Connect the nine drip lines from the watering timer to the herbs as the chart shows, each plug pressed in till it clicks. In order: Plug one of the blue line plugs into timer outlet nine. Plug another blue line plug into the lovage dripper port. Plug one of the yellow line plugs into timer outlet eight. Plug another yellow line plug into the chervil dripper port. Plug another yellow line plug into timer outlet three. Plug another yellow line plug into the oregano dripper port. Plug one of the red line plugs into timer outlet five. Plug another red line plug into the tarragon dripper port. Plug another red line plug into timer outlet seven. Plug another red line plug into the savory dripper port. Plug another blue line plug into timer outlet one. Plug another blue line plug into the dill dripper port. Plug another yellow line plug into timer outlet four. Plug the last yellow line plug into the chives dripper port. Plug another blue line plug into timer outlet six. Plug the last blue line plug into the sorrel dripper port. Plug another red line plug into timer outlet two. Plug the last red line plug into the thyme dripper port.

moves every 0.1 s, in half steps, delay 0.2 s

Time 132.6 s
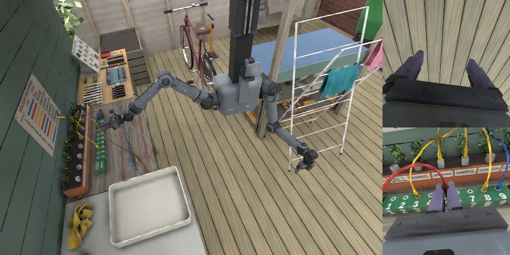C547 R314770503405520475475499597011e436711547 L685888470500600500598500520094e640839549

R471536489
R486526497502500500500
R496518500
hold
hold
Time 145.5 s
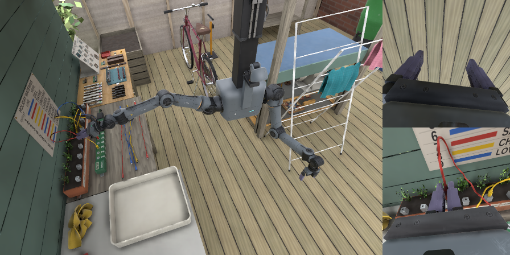C547 R307737463407526475474500597011e441716513 L689888456500600500598500520094e645839535

hold
hold
B495500500
B485499500
B472497500
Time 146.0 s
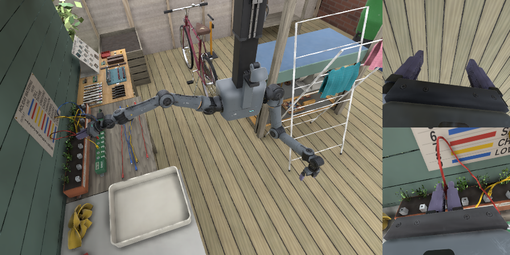C547 R307737463407526475474500597011e441716513 L689888456500600500598500520094e645839536

B460496500
B450496500
B443495500
B440495500
B440495500
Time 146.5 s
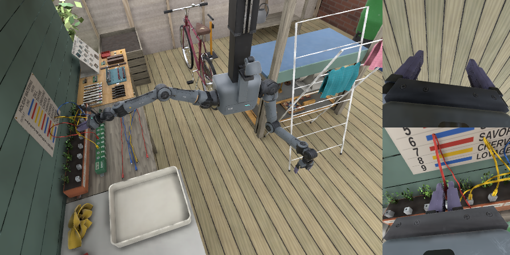C547 R300737486407526475474500597011e434716535 L682888479500600500598500520094e638839558

B443495500
B448495500
B457496500
B468497500
R503500494500500500500 B480498500
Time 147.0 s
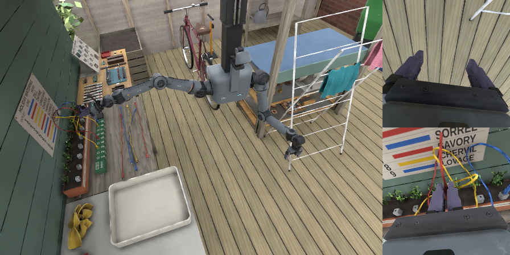C547 R291737517407526475474500597011e426716564 L673888511500600500598500520094e629839587

R503500492
hold
hold
hold
hold
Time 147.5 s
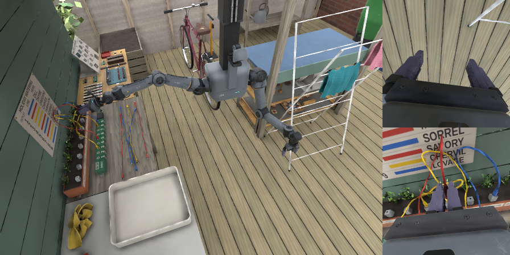C547 R291737519407526475474500597011e424716569 L673887512500600500598500520094e628839591

hold
hold
hold
hold
hold
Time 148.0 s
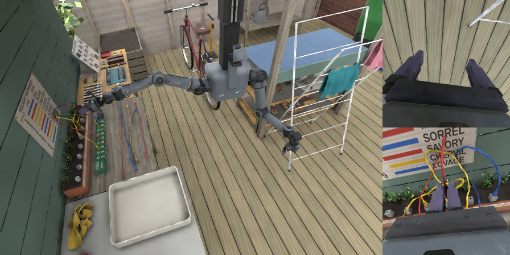C547 R290737519407526475474500597011e424716569 L673888513500600500598500520094e628839592

R491510513500500504500
R477524528497500508500
R461542546497500512500
R447556561496500516500
R444562554496500516500
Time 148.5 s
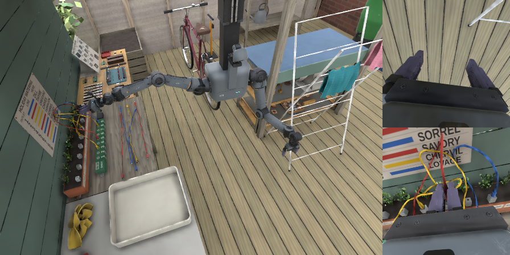C547 R284743527405519475474500597011e421720572 L673888513500600500598500520094e628839592

R445560540497500514500
R458550518497500510500
R472542503
R486526501
R496516502
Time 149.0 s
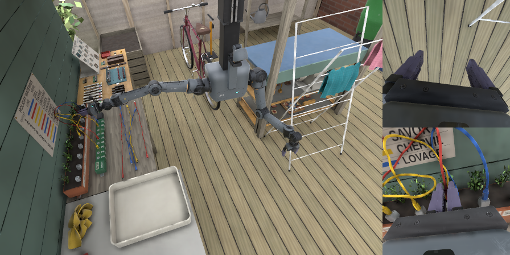C547 R272758534404511474474500597011e412745573 L673888513500600500598500520094e628839592

R498506500
hold
R500500500
hold
hold
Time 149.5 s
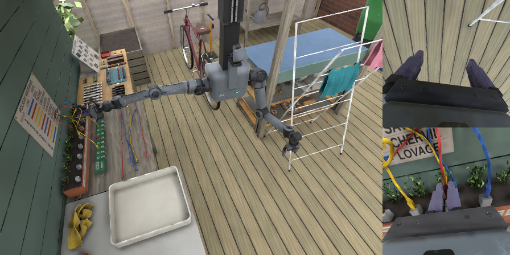C547 R272759534404510474474500597011e412748573 L672888513500600500598500520094e628839592

R502504498
R504508498
R502508498
R500508498
R502514500
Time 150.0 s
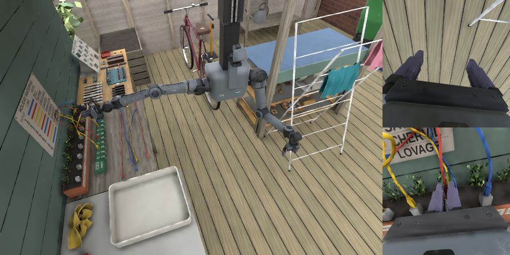C547 R272760534404510475474500597011e412747573 L672888513500600500598500520094e628839592

R506522501
R506530501
R508538501
R510542501
R510544501
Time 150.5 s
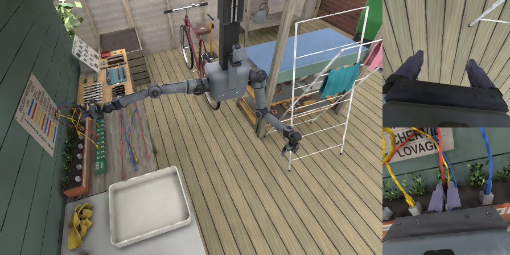C547 R272762534404508475474500597011e412745574 L672888513500600500598500520094e628839592

hold
hold
hold
hold
R504520500502500496500
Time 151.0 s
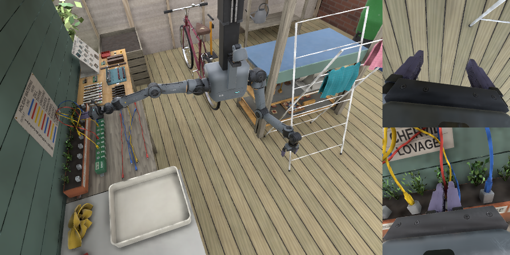C547 R272762534404507475474500597011e412745574 L671888513500600500598500520094e628839592

R502506502500500498510
R500502502500500500500
hold
hold
R502498500
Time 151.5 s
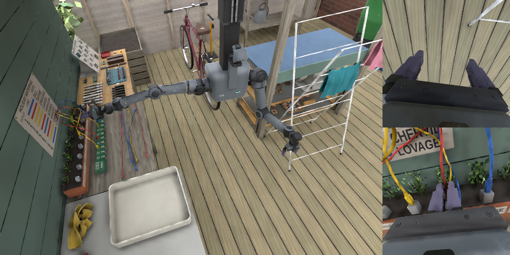C547 R273763534404507474474500597021e412748574 L673888513500600500598500520094e628839592

R508496499
R518490502
R535474510
R553458516502500498500
R562450519513496493500
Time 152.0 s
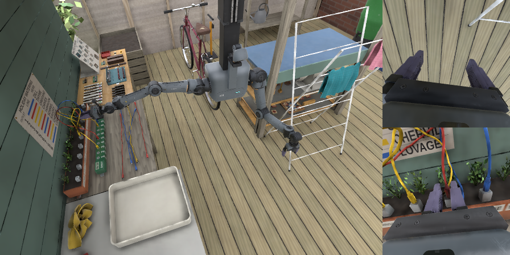C547 R277760535404507474474500597021e414735576 L672888513500600500598500520094e628839592

R564456521528492485500
R560474522545488477500e555410494
R554498524559484470500e550434479
R552512526566482467500
R553514528570482465500
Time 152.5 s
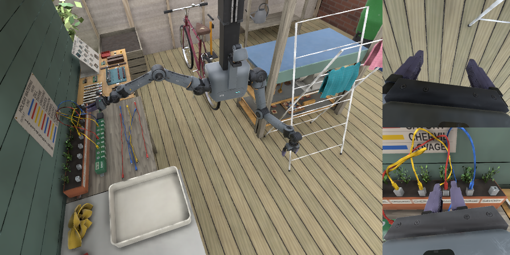C547 R293752541409530472464474590021e428708577 L673888513500600500598500520094e628839592

R553518530572480463500
R553520530570476463500
R555526530563470460500
R555532528557464458500
R557540528549456455500
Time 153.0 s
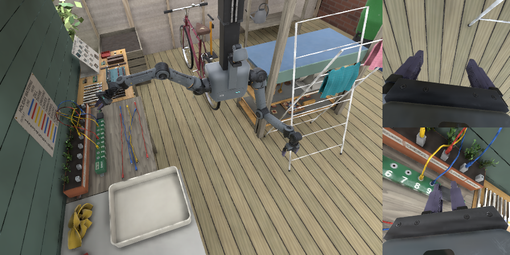C547 R310758550434574490430444545021e435703569 L673888513500600500598500520094e628839592

R557546528543450452500
R559550530542448450500
R559550530540448450500
R555546528537450452500
R550540525533456457500
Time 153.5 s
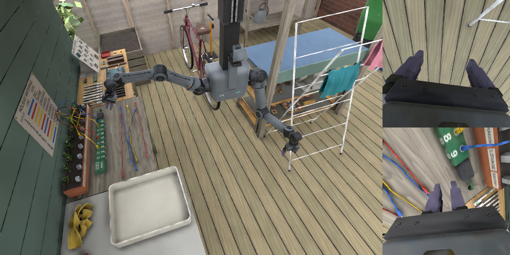C547 R324769558471596501405471492021e427710573 L672888513500600500598500520094e628839592

R536530520523468468500
R523518512516480480500
R512510505507490489500
R502504500502496496500
R500500500
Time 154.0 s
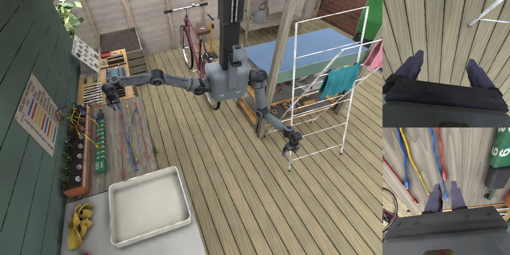C547 R333775563493598516407500464021e422718574 L673888513500600500598500520094e628839592

R500500500
R498502502
R495510508500502500500
R491520513500504500500
R481534526500506500500
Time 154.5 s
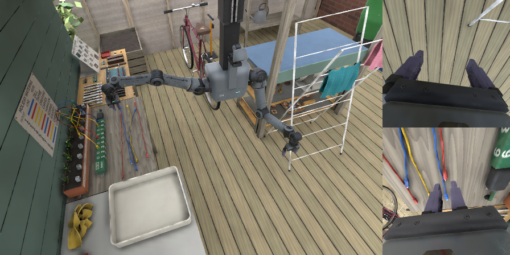C547 R332776563493598517407500464021e421718574 L673888513500600500598500520094e628839592

R474548535500510500500
R472556539500510500500
R474556535500508500500
R481546526500506500500
R490536515
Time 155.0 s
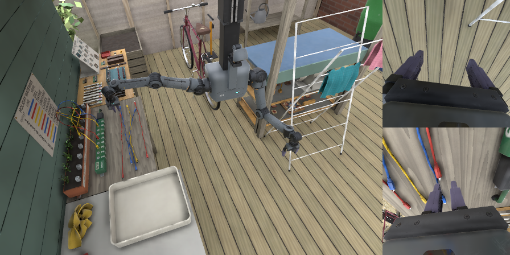C547 R325790573496598517404500472021e415729579 L672888513500600500598500520094e628839592

R495522508
R500512504
R508506503
R517502506
R523502507
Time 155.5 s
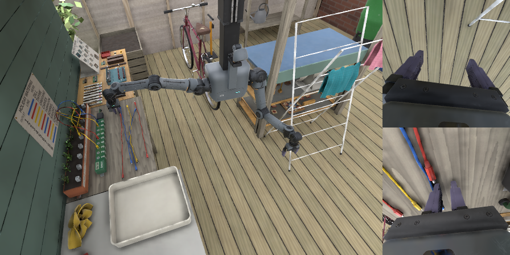C547 R325795575495598517404500473021e415731579 L672888513500600500598500520094e628839592

R524502505
R516502498
R511502489
R509502477
R508502467
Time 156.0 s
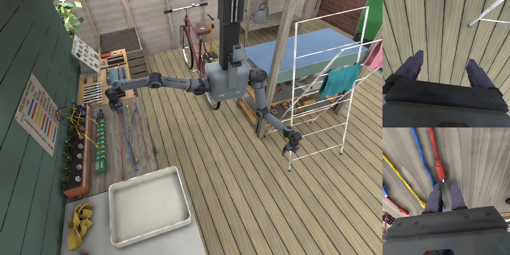C547 R329795575495598517404500473021e418724576 L672888513500600500598500520094e628839592

R510502459
R510502459
R508504465
R507506473
R506508481
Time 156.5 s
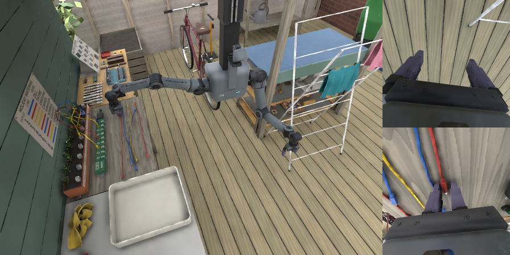C547 R331795566495598518404500473021e419724571 L672888513500600500598500520094e628839592

R505508487
R505508488498502500478
R505508492
hold
hold
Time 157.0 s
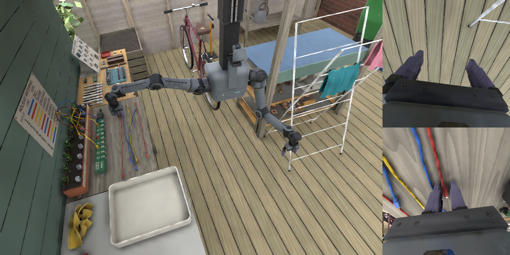C547 R332795564495598518404500473021e420724570 L672888513500600500598500520094e628839592

hold
hold
hold
hold
hold
hold
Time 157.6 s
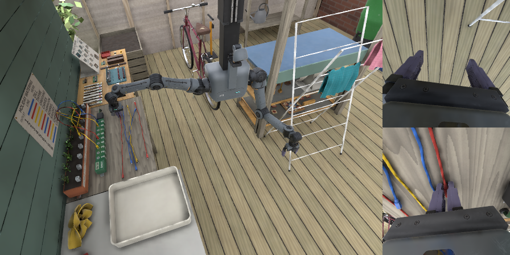C547 R332795563495598517404500473011e420724570 L672888513500600500598500520094e628839592

R502498498
R502486496
R499468490497504506500
R494456483491512511500
R487456472482524522500
R482464462473536531500
R479470455464544540500
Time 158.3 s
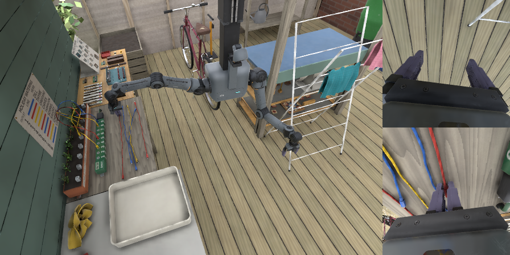C547 R331788560490599512402493480011e423717570 L673888513500600500598500520094e628839591

R477474453459548546500
R475474453459550548500
R473472453457550546500
R473470453449546541500
R475470453442540538500e523474507
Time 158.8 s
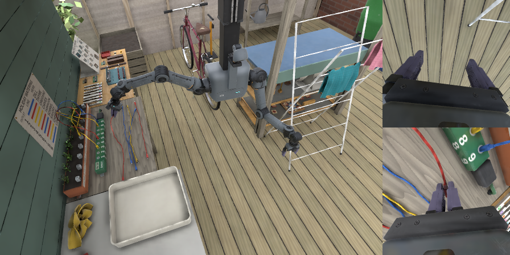C547 R324779546448585489419455538011e437703564 L673888513500600500598500520094e628839592

R477470453436534533500e512480519
R479468452432528531500e499488530
R479470453430526531500
R475472455432524531500
R463482454441520530500
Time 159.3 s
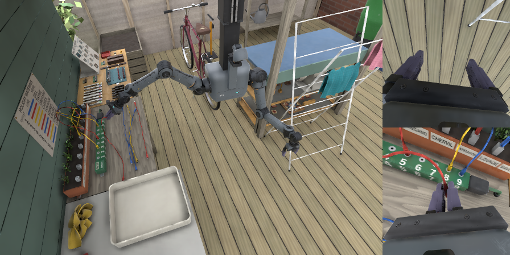C547 R318770533419550468451474584011e439698570 L673888513500600500598500520094e628839592

R449496454455516525500
R440516459472510519500
R439530467487504513500
R452536479495500508500
R471536489
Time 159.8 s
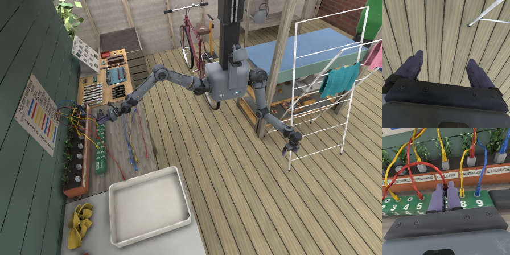C547 R304772522408520466465500594011e426713571 L672888513500600500598500520094e628839592

R486528497
R496516500
hold
R498500498
hold
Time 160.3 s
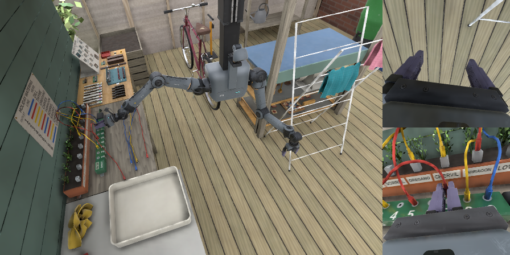C547 R300778520408518466465500594011e422720570 L673888513500600500598500520094e628839592

R500502500
hold
hold
R502504500
R504510500
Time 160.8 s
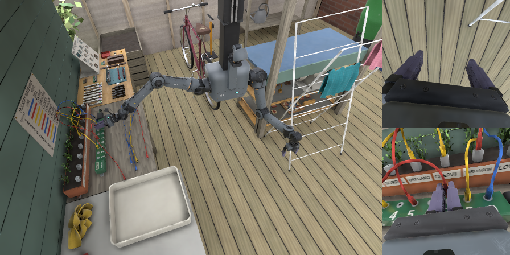C547 R300778520408518466465500594011e422720570 L673888513500600500598500520094e628839592

R502510500
R500508500
R500514500
R502522502
R502526502
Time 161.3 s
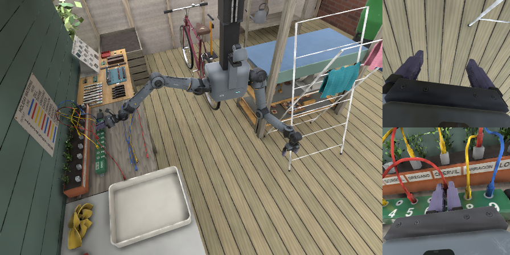C547 R301780520408518465465500594011e421721570 L673888513500600500598500520094e628839592

R502532502
R504534502
R504534502e497512492
hold
hold
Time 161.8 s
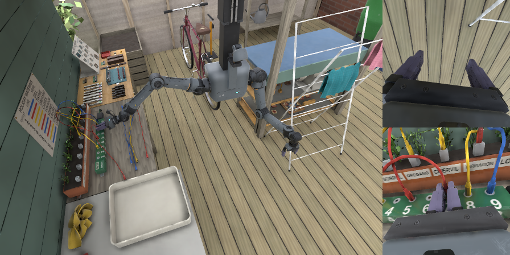C547 R301782520408516465465500594011e421722569 L672888513500600500598500520094e628839592

hold
R502516502500500496500
R500506502500500498510
R500504500502500500500
hold
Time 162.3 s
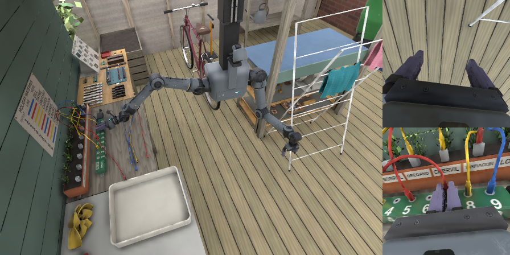C547 R301782520407515465465500594011e421723569 L672888513500600500598500520094e628839592

R500504500500500498500
hold
hold
hold
R508496503
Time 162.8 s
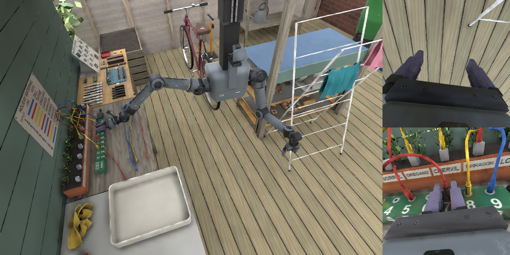C547 R301782520407515465465499594021e421723569 L672888513500600500598500520094e628839592

R517488508
R533472514
R548452517
R551424515
R547404513498502496500
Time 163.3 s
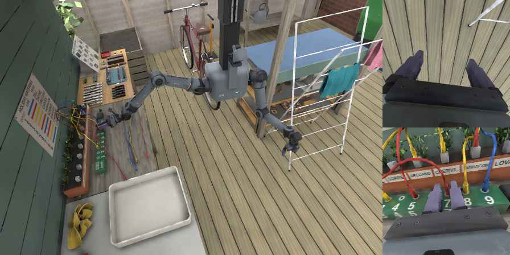C547 R308776523407515465465499594021e426713570 L672888513500600500598500520094e628839592

R540408504494506485500e558428522
R535428492487512472500
R539458478481518456500e524466543
R544482466474522443500e491494565
R546498463469526436500e470518555
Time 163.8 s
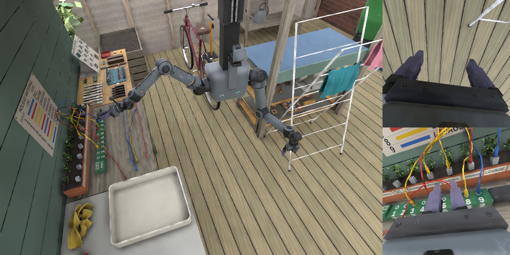C547 R320756522410531471474515596021e438696579 L673888513500600500598500520094e628839592

R550504461467528432500e474524515
R553506457471532433500e483520472
R553510455475536433500e488522442
R555518458481542436500e495528411
R552526461490546441500
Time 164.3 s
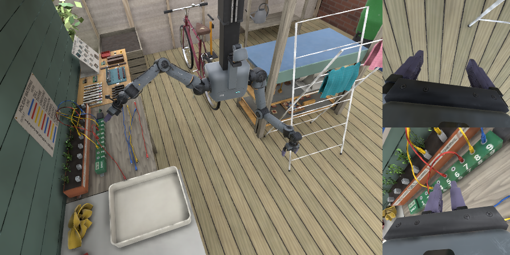C547 R335757510441578479528544585021e432701579 L672888513500600500598500520094e628839592

R550526465496548445500
R546526467497546449500e512562383
R546524465497544451500e504572408
R548522467499544452500e485590432
R541520472498536458500
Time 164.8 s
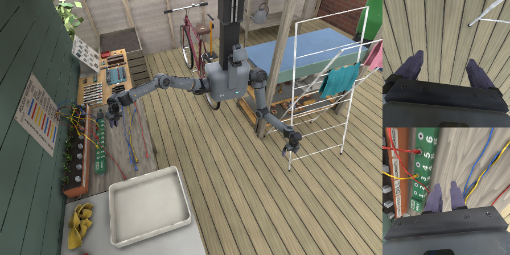C547 R349763500480598493578520559021e434716549 L673888513500600500598500520094e628839592

R528514485501526470500
R515508494502514484500
hold
R500502498498500498500
hold
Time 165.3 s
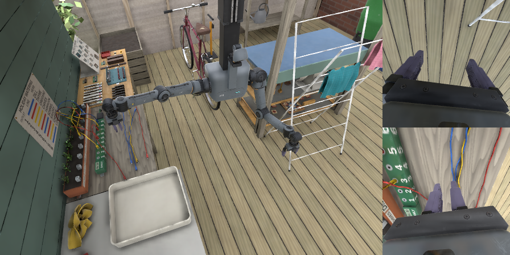C547 R355766497498600495590504544021e430731544 L672888513500600500598500520094e628839592

hold
hold
B503501500
B511501500
B522502500
B533503500
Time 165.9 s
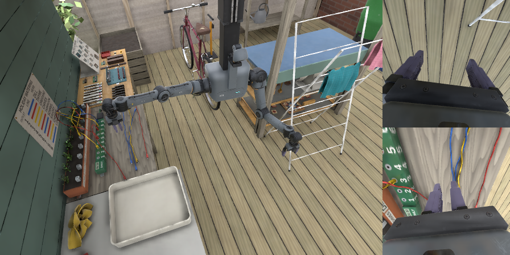C547 R355766496499600495590503544021e430731543 L673888512500600500598500520094e629839590

B543504500
B552504500
B558505500
B561506499
B563506499
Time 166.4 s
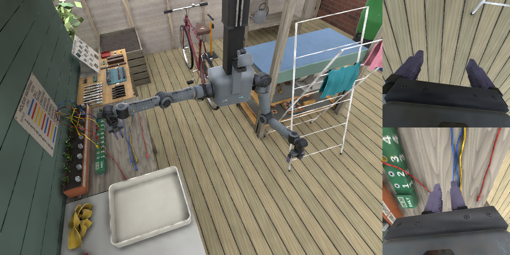C547 R361766474499600494590503544021e437731519 L679888491500600500598500520094e636839566

R500500500 B563505500
B561505500
B556505500
B549505500
B541504500
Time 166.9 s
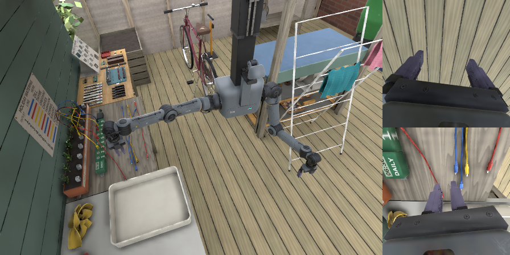C547 R371765441499600494590504544021e447732486 L689888456500600500598500520094e645839533

B531503500
B520501500
B509500500
hold
hold
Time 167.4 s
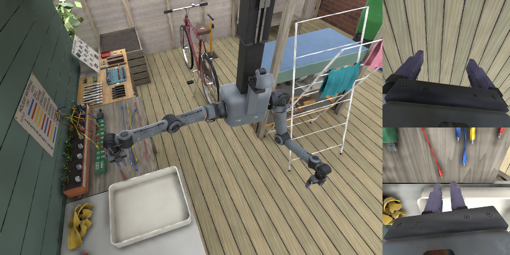C547 R376766423499600494590504544021e451732471 L694887439500600500598500520094e649839518

hold
hold
hold
hold
hold
